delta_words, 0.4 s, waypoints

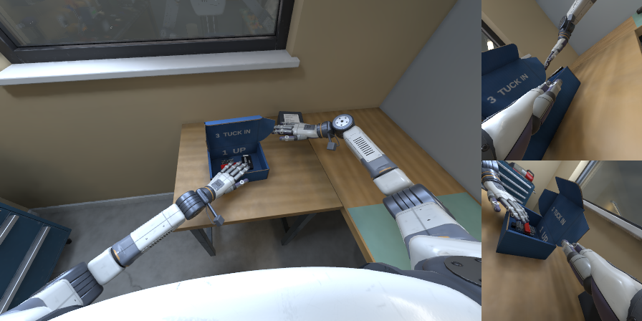R 218 562 528, -32 94 13, -86 -34 37, 28, tips 55 104 75, 24 140 99, 4 153 102, -17 142 101, -40 125 83. L -27 638 356, 31 87 39, -59 50 -63, 31, tips 55 -104 74, 24 -146 93, 4 -153 102, -18 -145 97, -40 -122 85. Base. Head -7 52. Camera 1502, 0 79 61, 100 0 0

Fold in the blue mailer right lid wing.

R left 14 near 72 cw 2 tipright 2 open 1i503503497r500503496l500500499 L down 7 near 3 tipnear 1 close 2i504505506m500501501l500499499 B500500500 E499497
